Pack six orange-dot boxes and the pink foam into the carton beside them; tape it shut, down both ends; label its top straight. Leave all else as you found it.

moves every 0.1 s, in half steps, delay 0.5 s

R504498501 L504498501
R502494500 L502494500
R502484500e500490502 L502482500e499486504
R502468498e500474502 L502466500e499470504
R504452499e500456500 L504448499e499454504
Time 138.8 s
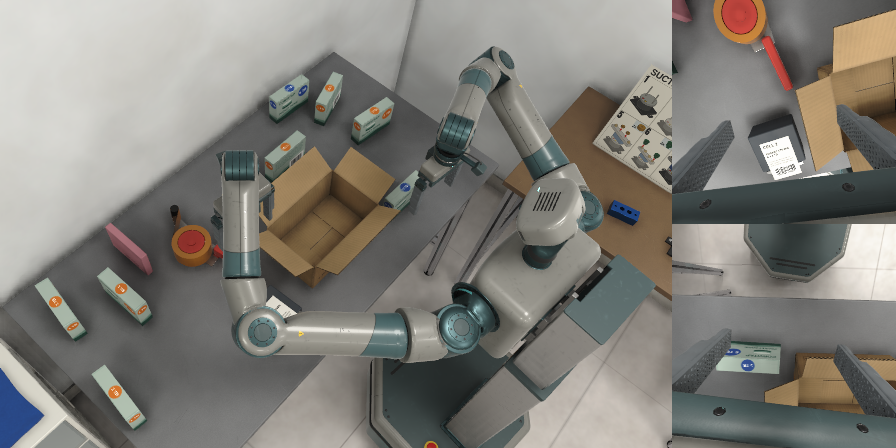C559 R593830470500600500426500433128e631785542 L475829438500600500574500567128e489798363

R504436499e500446500 L504436499e501444506
R504432499e500444500 L504432499e501442508
R502436500e500446500 L504434501e499444508
R504442501e500448502 L504440501e499446506
R504444501e500448502 L504444501e499446504
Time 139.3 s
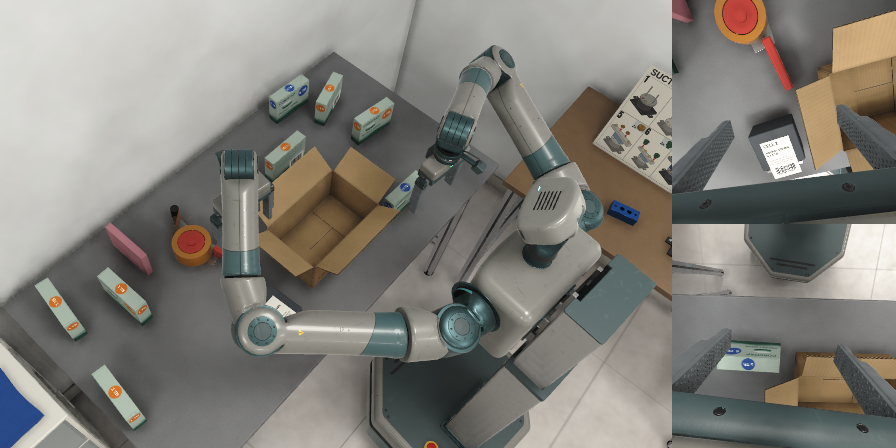C559 R593828470500600500426500433128e631783542 L475827438500600500574500567128e489796363

R504446501e500448502 L504444501e499446504
R504444499e500448502 L504442499e499444504
R504444499e500448502 L504442499e499444504
R502442500e500448502 L502442498e499444504
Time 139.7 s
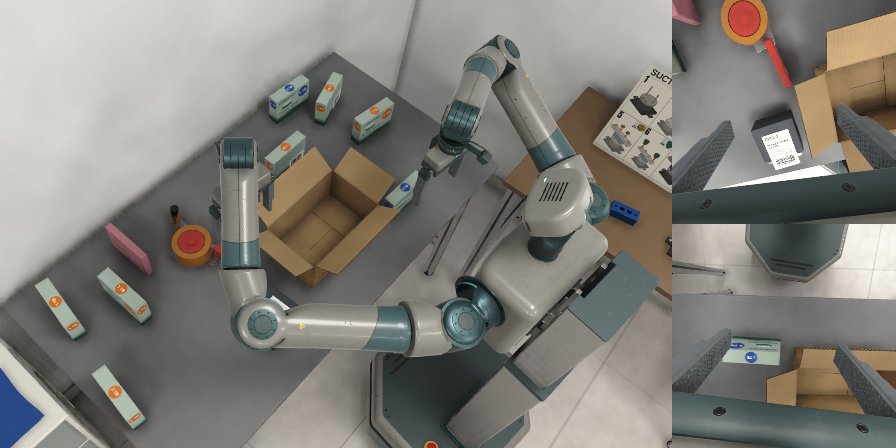C559 R593818470500600500426500433128e631774541 L475817438500600500574500567128e489787363

R502442500e500448502 L502442500e499444504
R502448500e500452502 L502446500e500446502
R504460499e497462504 L504458501e498456502
Re497480504
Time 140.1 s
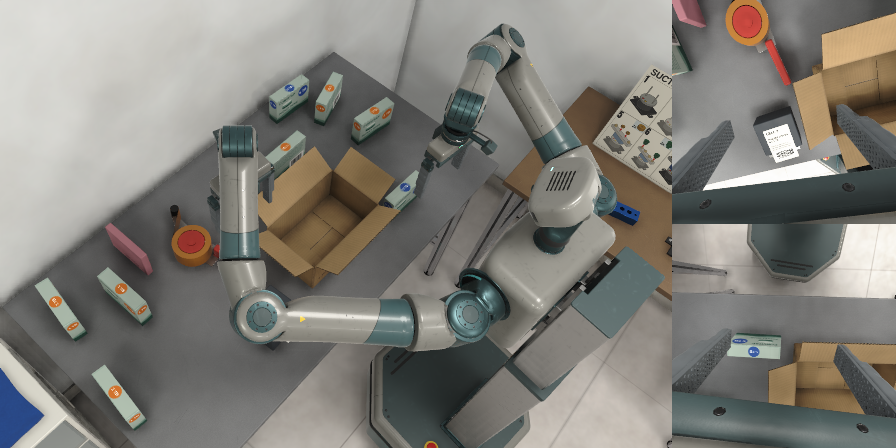C559 R593809470500600500426500433128e631765541 L475808438500600500574500567128e489778363

hold
hold
hold
hold
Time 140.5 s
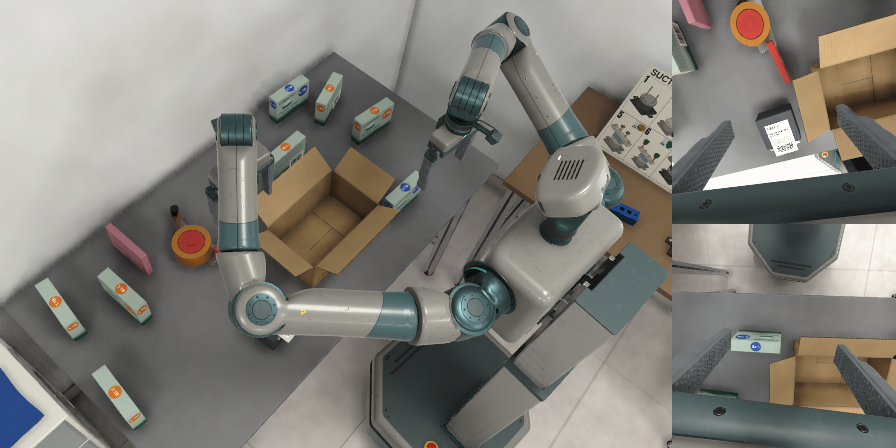C559 R593799470500600500426500433128e631754541 L475799438500600500574500567128e489767363

hold
R524492542510492501488e551466513 L540488486494490511485e505478493
R544486585522482503475e602432523 L577482473487482520469e511454483
R563478620530476504500e646406525 L609474461484474530500e519430483
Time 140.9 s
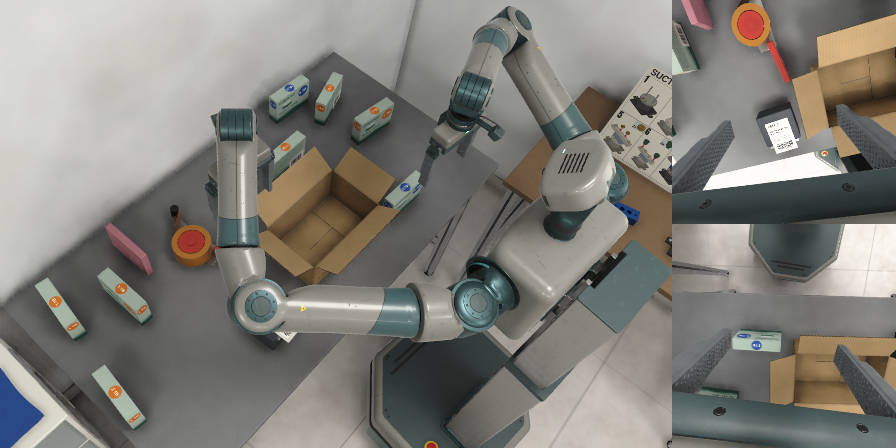C559 R593797470500600500426500433128e631753542 L475797438500600500574500567128e489766363

R574474632532474505488e663406518 L623470457481470532485e524416491
R573474634534474503500e664418510 L626470456481468532500e530404504
R567474633534472503487e659442507 L622472453479468531484e534396517
R565474635534472503500e655462504 L620472453479468531500e542388528
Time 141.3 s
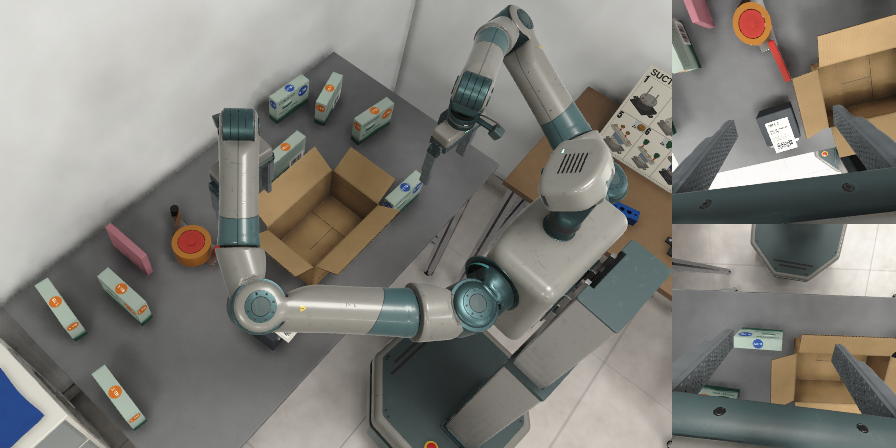C559 R594797475500600504428503430103e637748543 L479796437496600497571505570097e490763362

R565474635534472503488e651482506 L614472454480470529500e552380534
R569474635534474503500e646504507 L586478466485478520500e542406528
R566476627534474503500e641510502 L552484479
R549482592526482502500e603510499
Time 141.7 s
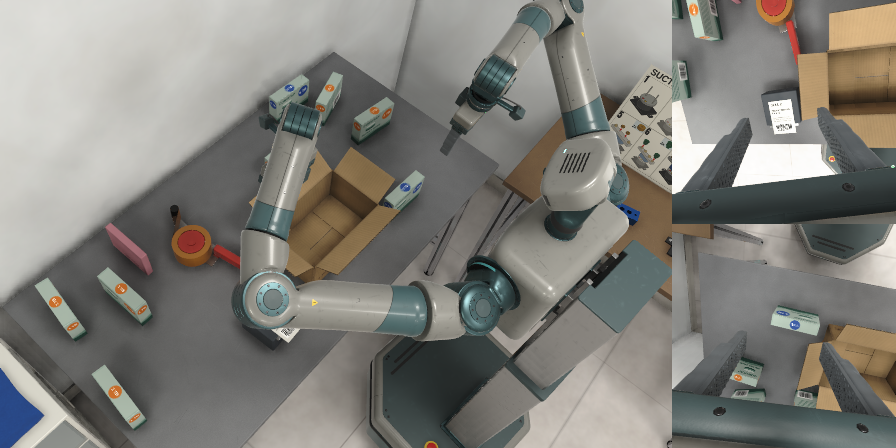C559 R604794494496598519438513423079e657737546 L496792431481597487558522578068e492753360

Re559502497
hold
R500496502
R500496498502500500500 L501500496500500500500
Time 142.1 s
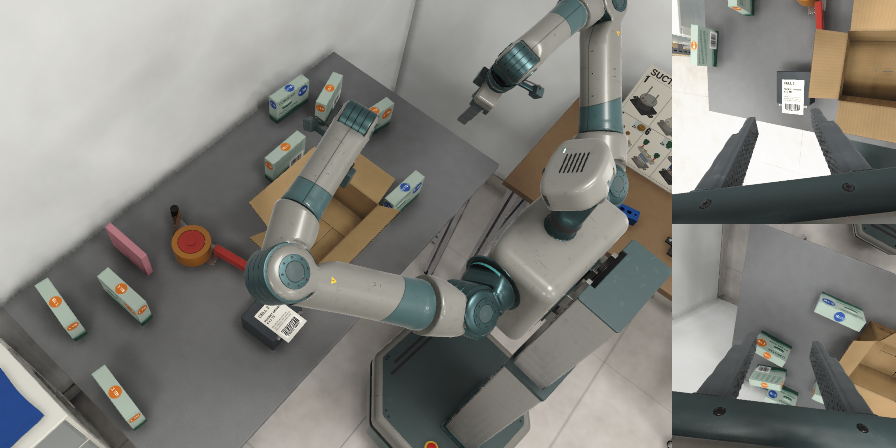C559 R614790515490593535450526417066e681733547 L512789425469592474542537583066e500735364

hold
R519498511499500504500 L494498511505504505500e504492499
R545498535495500505500 L473498532516510514500e513478492
R570500559493500509500 L456498554525514522500e523466483
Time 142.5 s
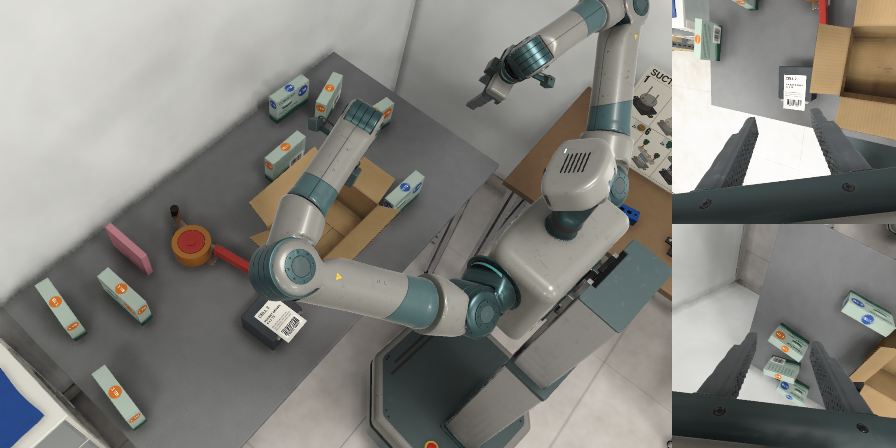C559 R618788524487590542455533417066e695733546 L513788425470591473541538583066e501733365

R588500574490500511500 L446496567532518529500e526462477
R594500578490500511500 L443494573534520531500e522470477
R594498578490500511500 L439492574536522532500e509490479
R592498578490500511500 L447494561530518527500
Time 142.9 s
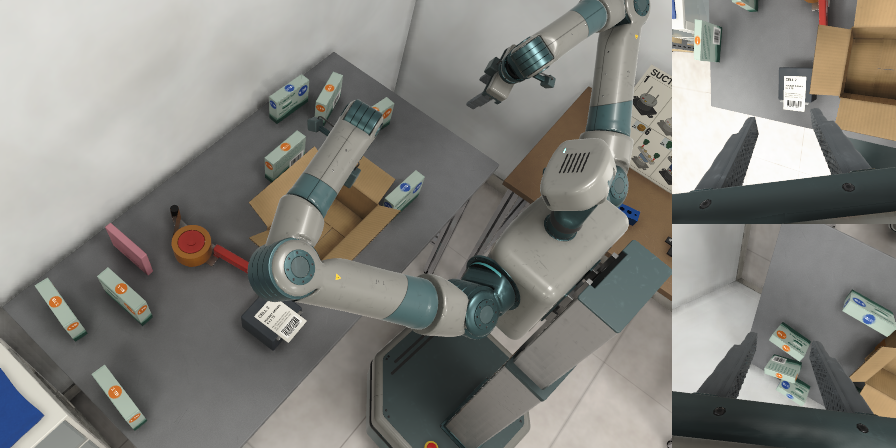C559 R619788525486589543455533417066e696734546 L512788425468591474541538583066e501733365

R590500578492502511500 L464496537
R590500578492502511500 L484498516511506510500
R592500578492502511500
R580498564493500509500
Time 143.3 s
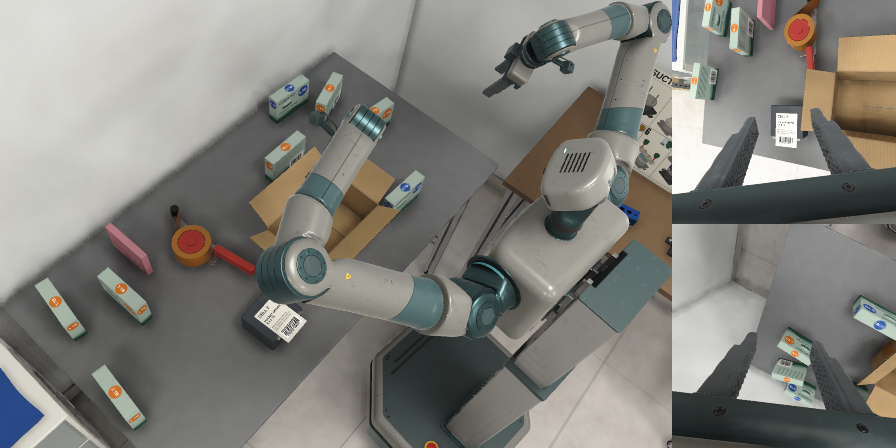C559 R632788537481591538453525415066e716746547 L504788436453588492544531585066e505727362

R553498540
hold
hold
hold
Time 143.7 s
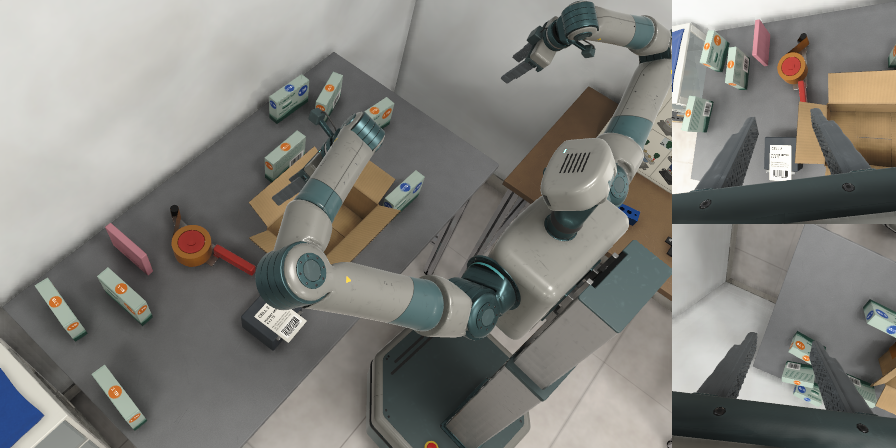C559 R648788551474591532452517414066e740764541 L498788442445583505547526585066e505728359

hold
hold
hold
R501496496
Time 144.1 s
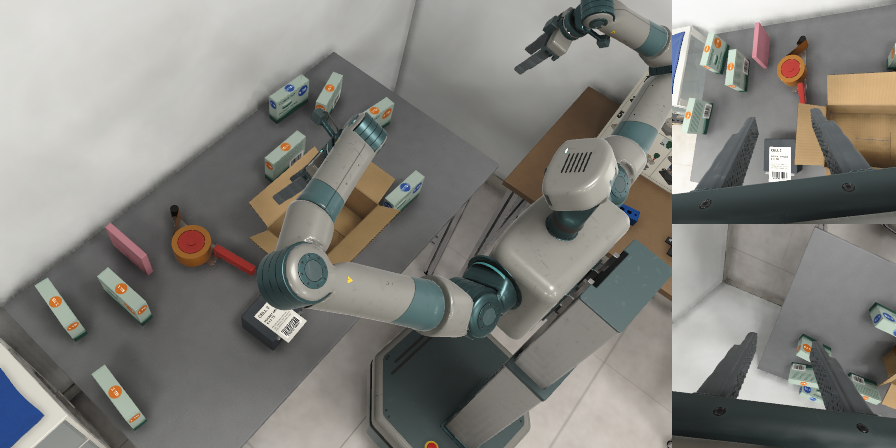C559 R655789557472591530452513413066e746770538 L498788442445583505547526585066e505728359

R501496494 L501498494
hold
R501496494
hold
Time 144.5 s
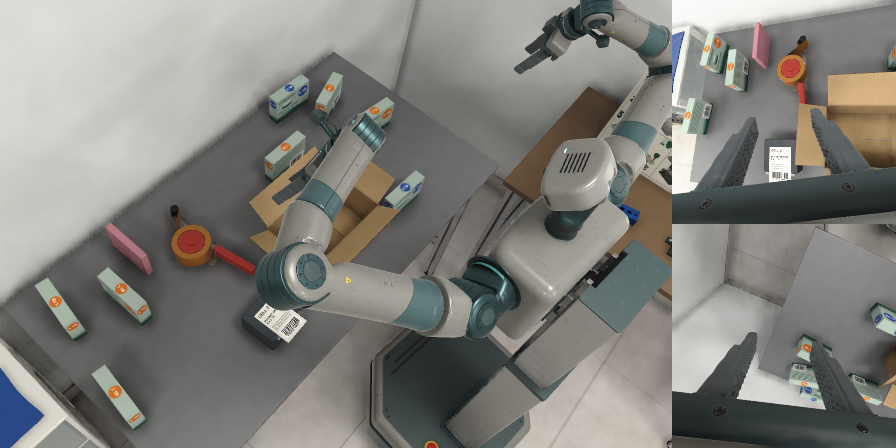C559 R655788557472591530451514414066e746770538 L498788442445583505547526585066e505728359

hold
hold
L500498498 B500502500
B499507501
B498516503
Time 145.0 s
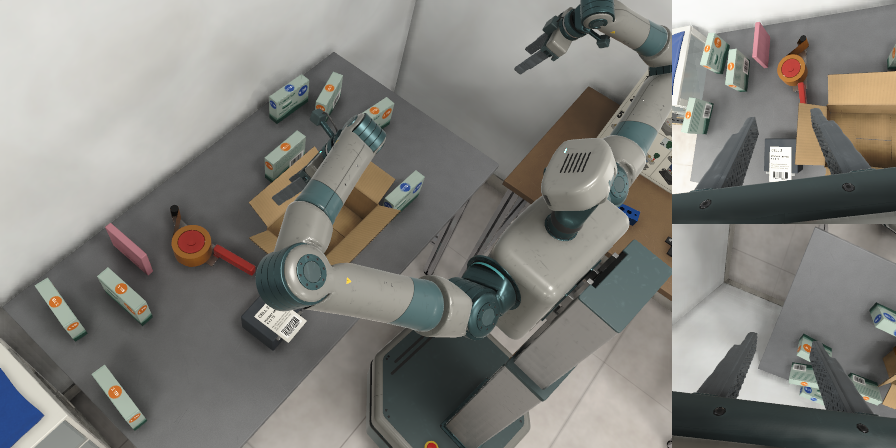C559 R655788556472591530451514414066e746769538 L498788442445583505547526585066e505728359

B496526504
B495535505
B494543507
B493550508
B491556509
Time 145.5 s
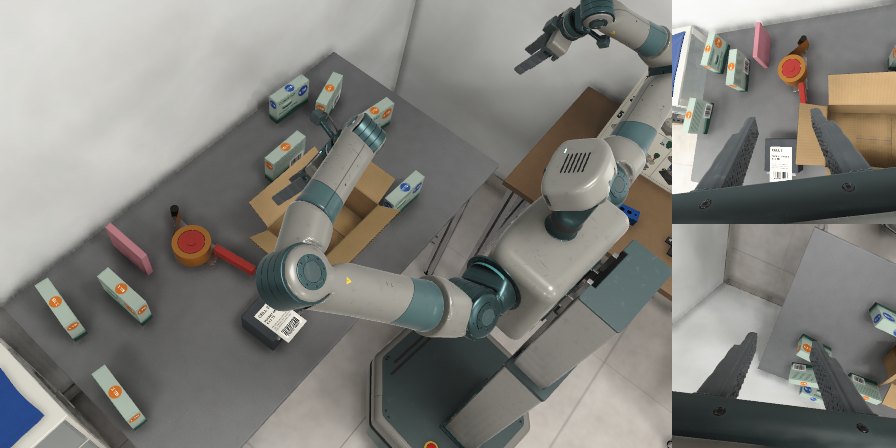C559 R654788556472591530451513414066e745769538 L498787441445583505547526585066e504728358

B491561509
B490566510
B490570511
B489572512
